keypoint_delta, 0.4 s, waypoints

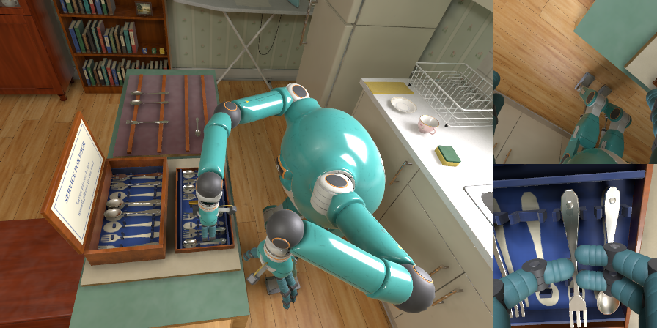R -42 872 506, -2 100 -1, 13 0 -99, 0, tips 0 -9 130, 12 8 131, -12 8 130. L 124 729 299, 1 100 0, -68 1 73, 126, tips 0 75 145, 12 -74 147, -12 -74 147. Base. Camera 914, 7 73 68, 100 -10 0

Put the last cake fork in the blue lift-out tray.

R502508501497500496495500505t500506497i500495498m500496498 L500500500 B500500500
